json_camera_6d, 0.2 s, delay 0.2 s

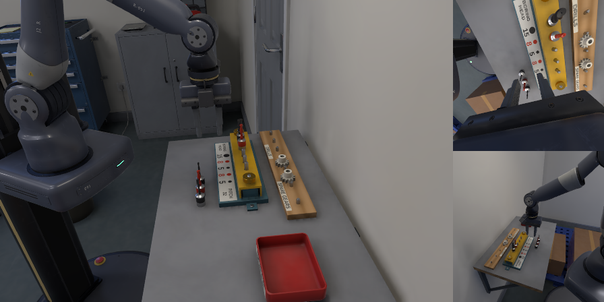R -41 -49 806, 6 87 50, 100 -8 3, 37. Base. Camera 502, -7 -86 -50
{"arm": {"position": [-0.041, -0.049, 0.806], "rotation": [-0.065, -0.492, 0.868, 0.996, -0.083, 0.028], "gripper": 0.037}, "base": [0.000, 0.000, 0.000]}

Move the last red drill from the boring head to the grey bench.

{"arm": {"position": [0.025, -0.093, 0.847], "rotation": [-0.065, -0.494, 0.867, 0.996, -0.082, 0.028], "gripper": 0.037}, "base": [0.000, 0.000, 0.000]}
